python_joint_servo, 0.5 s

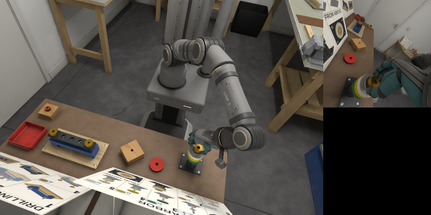R joints -37 46 -10 59 -11 108 150, 456 181 133, 0 0 -100, -52 -85 0, 33, tips 13 16 104, 20 61 105, 5 62 105. Torso joints 490. Base. Camera 826 100 740, -63 -11 -77, -27 96 9
arm.servo_j([-0.652, 0.810, -0.168, 1.027, -0.193, 1.877, 2.613])
arm.gripper.move(0.033)
arm.move_thumb(0.013, 0.016, 0.104)
arm.move_index(0.020, 0.061, 0.105)
arm.move_middle(0.005, 0.062, 0.105)
torso.move(0.490)
base.move(0.000, 0.000, 0.000)

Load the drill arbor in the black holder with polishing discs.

arm.servo_j([-0.690, 0.728, -0.157, 1.099, -0.300, 1.827, 2.449])
arm.gripper.move(0.018)
arm.move_thumb(0.013, 0.026, 0.105)
arm.move_index(0.020, 0.053, 0.105)
arm.move_middle(0.005, 0.053, 0.105)
